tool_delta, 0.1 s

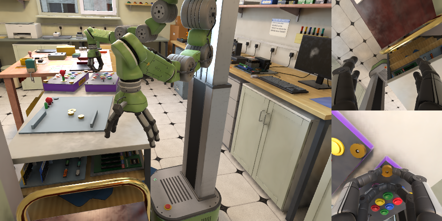R -487 421 1612, 11 99 -10, 69 0 73, 17, tips 19 -15 145, 18 18 145, -18 5 141, -18 -4 141. L -91 355 593, 0 100 0, -95 0 31, 126, tips 18 74 147, 18 -74 147, -18 -74 147, -18 74 147. Base. Camera 494, 1 41 91, 100 -3 0

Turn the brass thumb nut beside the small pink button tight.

R502495498505501534486t500541471i500444452m500460464r500541464 L500500500500500500500 B500500500
